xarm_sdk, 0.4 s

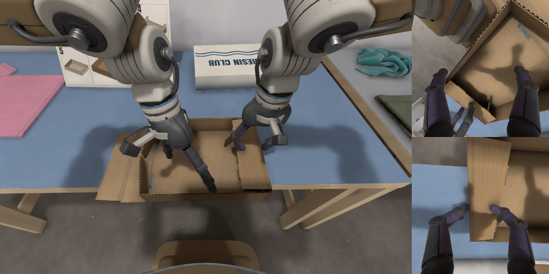R 365 -118 872, 0 1 -100, -3 100 1, 38, tips 0 -28 146, 0 26 147. L 295 40 887, -18 -20 -96, 67 69 -27, 126, tips 0 74 146, 0 -73 147. Base. Head 0 52. Camera 111 1 1235, 61 0 -79, 0 -100 0
right.set_servo_cartesian([364.6, -117.6, 871.8, 179.7, 0.1, -178.5])
right.set_gripper_position(253)
right.move_thumb(0.0, -28.1, 146.0)
right.move_index(0.0, 26.1, 146.5)
left.set_servo_cartesian([294.6, 39.7, 886.9, -164.4, 0.5, 135.7])
left.set_gripper_position(850)
left.move_thumb(0.0, 73.9, 146.4)
left.move_index(0.0, -72.9, 147.5)
base.move(0.0, 0.0, 0.0)
head.move(0.1, 51.9)

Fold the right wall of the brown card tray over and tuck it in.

right.set_servo_cartesian([364.3, -120.0, 868.2, 180.3, 0.0, -178.6])
right.set_gripper_position(155)
right.move_thumb(0.0, -27.4, 146.5)
right.move_index(0.0, 20.7, 146.0)
left.set_servo_cartesian([316.6, 46.9, 910.1, -168.9, 0.5, 131.6])
left.set_gripper_position(848)
left.move_thumb(0.0, 74.4, 146.2)
left.move_index(0.0, -74.0, 146.5)
base.move(-0.2, 0.0, 0.0)
